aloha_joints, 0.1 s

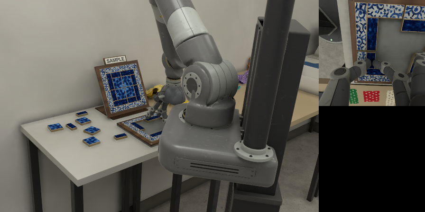R joints 43 42 -32 121 37 34 -79, 204 -423 840, 0 0 -100, 77 -64 0, 2, tips 0 -14 176, 30 111 168, 0 12 178, -30 107 170. Torso joints 794. Base. Camera 53 917 1482, 14 -91 -39, -98 -17 6
[0.752, 0.732, -0.561, 2.117, 0.650, 0.598, -1.381, 0.01, 0.000, -0.014, 0.176, 0.030, 0.111, 0.168, 0.000, 0.012, 0.178, -0.030, 0.107, 0.170, 0.794, 0.000, 0.000, 0.000]

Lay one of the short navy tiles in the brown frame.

[0.751, 0.732, -0.561, 2.117, 0.649, 0.598, -1.380, 0.06, 0.000, -0.019, 0.176, 0.030, 0.118, 0.163, 0.000, 0.017, 0.178, -0.030, 0.123, 0.159, 0.794, 0.000, 0.000, 0.000]
